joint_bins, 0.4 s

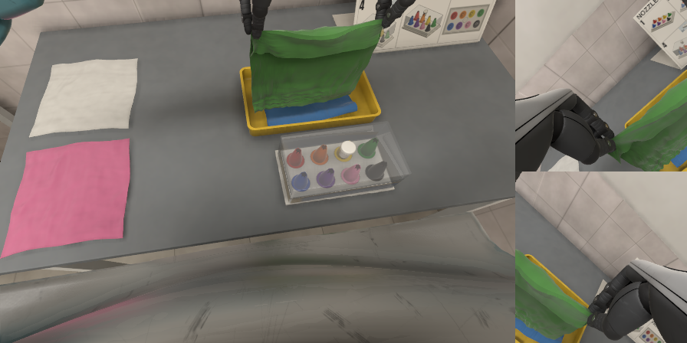R joints 87 65 -66 125 61 -84 58, 484 -271 283, 5 0 -100, 100 -1 5, 0, tips 13 32 123, 20 43 123, 7 47 123. L joints 98 4 -80 96 53 -99 86, 487 -61 284, 4 0 -100, -100 1 -4, 0, tips 16 -35 124, 22 -47 125, 4 -44 124. Torso joints 333. Base. Head -9 66. Camera 118 -9 545, 40 -6 -91, -15 -99 0

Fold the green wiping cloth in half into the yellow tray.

123 148 132 125 136 142 110 0 128 128 128 128 128 128 128 128 128 136 107 119 106 133 136 134 0 128 128 128 128 128 128 128 128 128 128 128 128 128 128 128
